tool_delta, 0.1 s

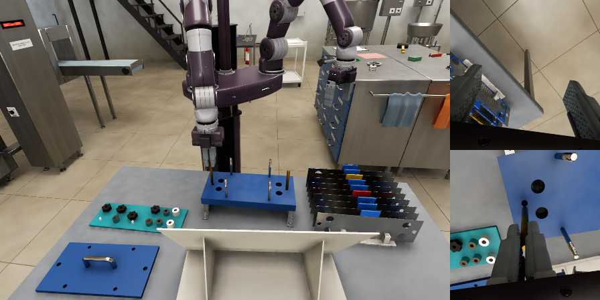R -71 475 704, 0 100 -1, 99 0 -16, 9. L 419 366 939, 0 100 0, 84 0 54, 94. Base. Camera 651, -2 52 85, 100 4 0

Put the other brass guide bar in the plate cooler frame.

R507501505500500500491 L500500500500500500500
